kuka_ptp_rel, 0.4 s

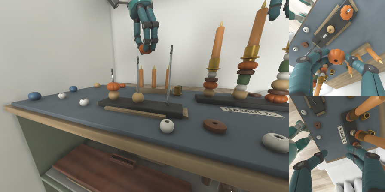R joints 153 98 -91 118 -58 105 -85, 386 -297 253, 1 -1 -100, 75 -66 1, 46, tips 0 -32 146, 12 31 147, -12 31 147. L joints 143 44 -91 83 -60 80 87, 521 -32 197, 3 -17 -98, 94 33 -3, 37, tips 0 27 145, 12 -26 146, -12 -27 147. Torso joints 362. Base. Head -4 16. Camera 185 -6 131, 96 -7 -27, -7 -100 0

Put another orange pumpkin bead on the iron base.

R: PTP_REL {A1 -0.06, A2 -0.08, A3 -0.04, A4 -0.03, A5 -0.03, A6 -0.07, A7 0.01}
R: GRIP(46.9)
L: PTP_REL {A1 11.02, A2 -3.35, A3 -3.17, A4 6.71, A5 3.70, A6 -2.88, A7 35.22}
L: GRIP(22.2)
